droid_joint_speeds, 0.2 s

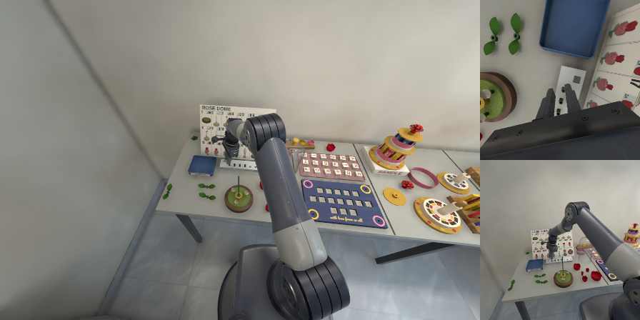R joints -24 67 52 13 63 -101, 591 286 76, -10 18 -98, 88 48 0, 22. Torso joints 538. Base. Head 6 50. Camera 18 162 779, 63 6 -77, 10 -100 0

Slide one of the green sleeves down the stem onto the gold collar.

[-0.03, 0.06, -0.10, -0.03, 0.04, 0.00, 0.80, 0.000, 0.000, 0.000, 0.00, 0.00, 0.00]
